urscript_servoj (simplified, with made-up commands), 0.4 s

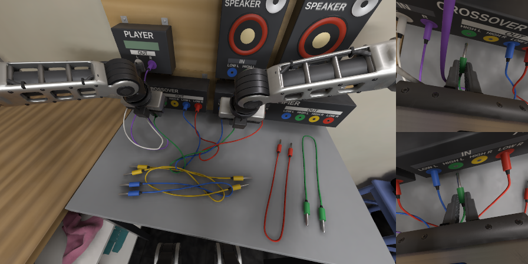R joints 100 33 -113 114 62 -73 98, 471 -121 889, 46 -8 -89, -17 -99 0, 12. L joints 89 43 -100 108 61 -66 63, 515 143 889, 46 -8 -88, -17 -98 0, 12. Torso joints 373. Base. Head 0 49. Camera 118 0 1243, 66 0 -75, 0 -100 0
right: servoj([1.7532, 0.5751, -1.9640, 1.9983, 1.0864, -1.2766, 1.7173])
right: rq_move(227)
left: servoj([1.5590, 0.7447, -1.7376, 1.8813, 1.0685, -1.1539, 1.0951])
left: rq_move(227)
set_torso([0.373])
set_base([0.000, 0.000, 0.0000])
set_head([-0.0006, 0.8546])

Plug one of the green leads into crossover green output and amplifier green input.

right: servoj([1.7478, 0.5782, -1.9622, 1.9642, 1.0816, -1.2610, 1.6878])
right: rq_move(255)
left: servoj([1.5554, 0.7101, -1.7281, 1.8160, 1.0863, -1.1445, 1.0622])
left: rq_move(255)
